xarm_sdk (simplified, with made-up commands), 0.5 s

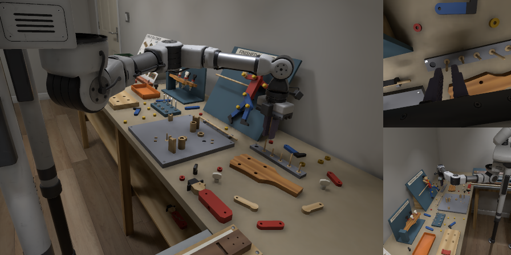R 798 -36 78, 1 0 -100, 12 -99 0, 16. Base. Camera 222 -591 440, 41 81 -43, 90 -43 5
arm.set_servo_cartesian([797.8, -36.1, 78.0, 180.0, -0.4, 7.1])
arm.set_gripper_position(127)
base.move(0.0, 0.0, 0.0)

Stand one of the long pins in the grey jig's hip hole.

arm.set_servo_cartesian([796.7, -34.9, 65.4, 180.0, -0.4, 7.1])
base.move(-0.1, 0.2, 0.0)
